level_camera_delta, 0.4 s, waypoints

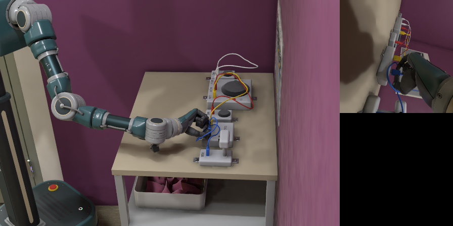R 77 1127 1634, 91 40 -7, 15 -17 97, 5, tips 13 33 106, 18 62 109, 7 45 63, -10 43 55, -22 42 51. Base. Camera 1981, -3 54 84, 100 6 0

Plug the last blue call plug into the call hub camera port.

R498516500506500500495t506522487i505479486m500500499r500500500l501500500 B500500500
